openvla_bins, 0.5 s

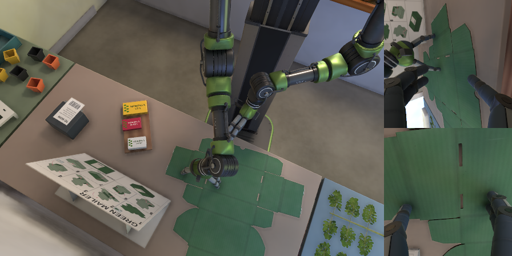R 34 201 1081, -1 44 90, 95 28 -13, 126, tips 0 -75 145, 12 75 146, -12 75 146. L 163 28 1090, -52 82 23, 36 -3 93, 69, tips 0 44 146, 12 -42 147, -12 -42 147. Base. Camera 1936, 1 -44 -90

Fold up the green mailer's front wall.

128 128 128 128 128 128 255 128 128 128 128 127 128 128 128 128 124 131 137 128 128 129 141 128 128 128 128 128 128 128 128 128 128 128 128
